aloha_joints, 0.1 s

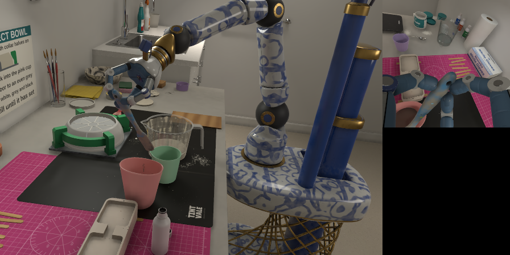R joints 24 9 59 107 56 22 25, 497 379 280, 43 76 -49, 82 -55 -14, 15, tips 0 -21 130, 10 7 130, -11 8 130. Torso joints 379. Base. Camera 294 1059 549, 3 -91 -41, -99 -8 10
[0.423, 0.162, 1.037, 1.869, 0.982, 0.379, 0.432, 0.11, 0.000, -0.021, 0.130, 0.010, 0.007, 0.130, -0.011, 0.008, 0.130, 0.379, 0.000, 0.000, 0.000]

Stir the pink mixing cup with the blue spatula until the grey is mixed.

[-0.039, 0.168, 0.598, 1.730, 0.318, 0.467, 1.247, 0.01, 0.000, -0.009, 0.125, 0.006, -0.004, 0.122, -0.010, -0.005, 0.123, 0.378, 0.000, 0.000, 0.000]
